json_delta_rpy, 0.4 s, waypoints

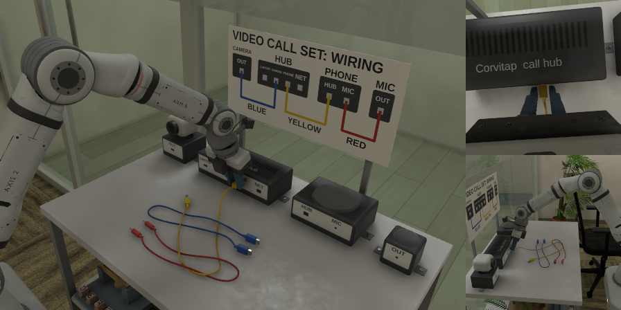R 682 -86 45, 32 1 -95, 4 -100 1, 21. Base. Camera -12 -707 668, 64 58 -50, 68 -73 1

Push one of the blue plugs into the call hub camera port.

{"arm": {"position": {"x": -23.1, "y": -13.7, "z": 37.4}, "rotation": {"roll": -1.1, "pitch": 1.7, "yaw": -7.7}}, "base": {"forward": -0.1, "left": 0.0, "turn_left": 0.0}}
